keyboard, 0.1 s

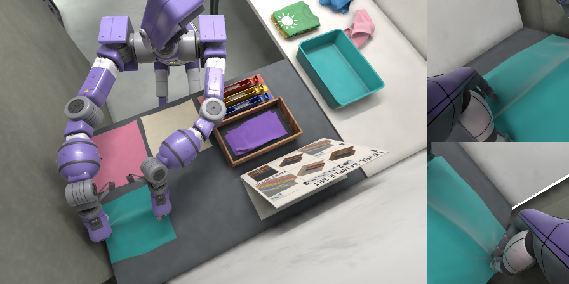R -355 888 -42, -23 97 -11, 42 0 -91, 0, tips 14 37 125, 17 50 125, 7 45 63, -10 43 55. L -177 918 34, -14 99 -3, -28 -1 96, 41, tips 15 -8 124, 15 -86 125, 6 -43 74, -10 -40 66. Base. Camera 933, 4 95 32, 100 -4 0

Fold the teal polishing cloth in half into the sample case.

L> x6 thumb 0 -2 0 index 0 2 0
